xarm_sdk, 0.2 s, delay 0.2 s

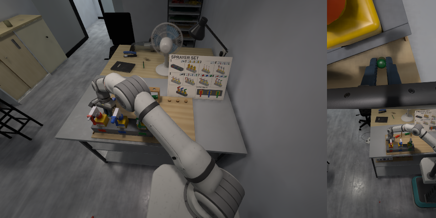R 448 564 813, -20 5 -98, 24 97 0, 16. Base. Camera -1 158 1489, 62 7 -78, 11 -99 0
arm.set_servo_cartesian([447.7, 564.5, 813.0, -179.9, -11.6, 166.1])
arm.set_gripper_position(123)
base.move(0.0, 0.0, 0.0)

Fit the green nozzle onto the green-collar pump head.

arm.set_servo_cartesian([449.7, 545.6, 860.7, -177.6, -5.2, 164.7])
arm.set_gripper_position(2)
